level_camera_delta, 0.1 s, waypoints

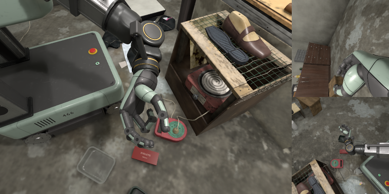R 16 262 80, 50 -12 -86, -72 48 -49, 27, tips 16 27 123, 23 68 124, 6 70 124, -10 40 65. Camera 825, -1 86 51, 100 1 0

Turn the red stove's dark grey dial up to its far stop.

R560500550505439483509t499494501i500504501m500503500r500500501
